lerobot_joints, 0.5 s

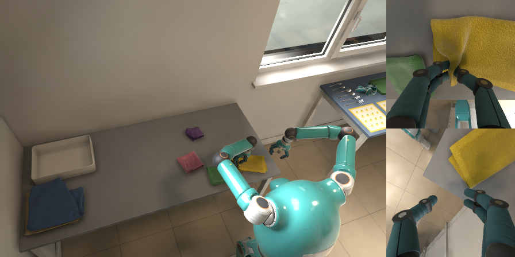R joints 90 66 -88 112 90 -70 27, 428 -197 114, 5 4 -100, 78 62 6, 51, tips 0 -35 145, 12 33 147, -12 33 147. L joints 88 30 -86 83 -99 83 -32, 476 59 51, 4 16 -99, -24 -96 -17, 0, tips 0 10 146, 12 -6 147, -12 -5 147. Torso joints 486. Base. Camera -354 760 1567, 60 -25 -76, -32 -95 7
{"right_j1.pos": 89.8, "right_j2.pos": 65.9, "right_j3.pos": -88.2, "right_j4.pos": 112.2, "right_j5.pos": 89.9, "right_j6.pos": -69.9, "right_j7.pos": 26.6, "right_grip.pos": 40, "right_thumb_x.pos": 0.0, "right_thumb_y.pos": -34.6, "right_thumb_z.pos": 145.3, "right_index_x.pos": 11.5, "right_index_y.pos": 33.4, "right_index_z.pos": 146.6, "right_middle_x.pos": -11.5, "right_middle_y.pos": 33.4, "right_middle_z.pos": 146.6, "left_j1.pos": 88.1, "left_j2.pos": 30.2, "left_j3.pos": -86.1, "left_j4.pos": 82.8, "left_j5.pos": -98.6, "left_j6.pos": 82.8, "left_j7.pos": -32.1, "left_grip.pos": 0, "left_thumb_x.pos": 0.0, "left_thumb_y.pos": 10.2, "left_thumb_z.pos": 145.7, "left_index_x.pos": 11.5, "left_index_y.pos": -5.7, "left_index_z.pos": 147.4, "left_middle_x.pos": -11.5, "left_middle_y.pos": -4.8, "left_middle_z.pos": 146.6, "t1.pos": 486.0, "forward.pos": 0.0, "left.pos": 0.0, "turn_left.pos": 0.0}

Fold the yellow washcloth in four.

{"right_j1.pos": 89.8, "right_j2.pos": 65.9, "right_j3.pos": -88.2, "right_j4.pos": 112.2, "right_j5.pos": 89.9, "right_j6.pos": -69.9, "right_j7.pos": 26.6, "right_grip.pos": 41, "right_thumb_x.pos": 0.0, "right_thumb_y.pos": -34.4, "right_thumb_z.pos": 145.3, "right_index_x.pos": 11.5, "right_index_y.pos": 33.5, "right_index_z.pos": 146.5, "right_middle_x.pos": -11.5, "right_middle_y.pos": 33.6, "right_middle_z.pos": 146.5, "left_j1.pos": 93.8, "left_j2.pos": 21.5, "left_j3.pos": -89.9, "left_j4.pos": 75.6, "left_j5.pos": -99.6, "left_j6.pos": 91.9, "left_j7.pos": -29.7, "left_grip.pos": 0, "left_thumb_x.pos": 0.0, "left_thumb_y.pos": -20.3, "left_thumb_z.pos": 126.2, "left_index_x.pos": 11.5, "left_index_y.pos": 20.7, "left_index_z.pos": 132.8, "left_middle_x.pos": -11.5, "left_middle_y.pos": 18.6, "left_middle_z.pos": 133.1, "t1.pos": 486.0, "forward.pos": 0.2, "left.pos": 0.0, "turn_left.pos": 0.0}
